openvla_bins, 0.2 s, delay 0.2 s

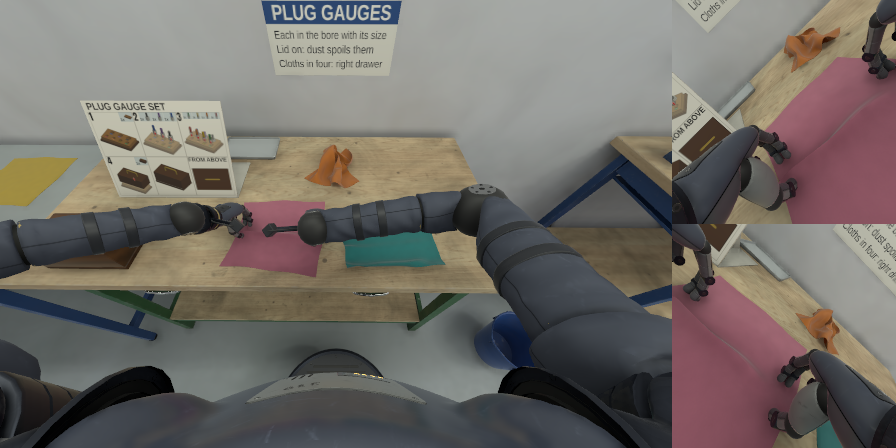R -67 35 688, 0 57 82, -7 -82 57, 38, tips 15 20 124, 24 73 125, 6 73 125, -10 40 66, -22 39 59. L -289 17 701, 1 57 82, -19 81 -56, 28, tips 15 -28 123, 24 -72 125, 6 -72 125, -9 -40 60, -21 -40 54. Base. Head 0 54. Camera 1494, 0 -58 -81

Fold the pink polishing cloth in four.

128 128 128 128 128 128 76 128 129 128 128 127 128 128 127 128 128 128 128 127 128 128 128 128 128 128 128 128 89 128 129 128 128 128 128 128 128 128 128 128 128 128 128 128 128 128 128 128 128
